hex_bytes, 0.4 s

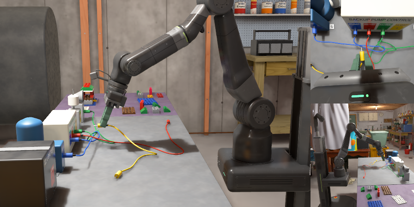R -182 335 1313, -36 93 -8, -19 0 98, 13. Base. Camera 1189, 0 20 98, 100 1 0

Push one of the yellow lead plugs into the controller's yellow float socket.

8BDC838A97C6803895FEE800800800
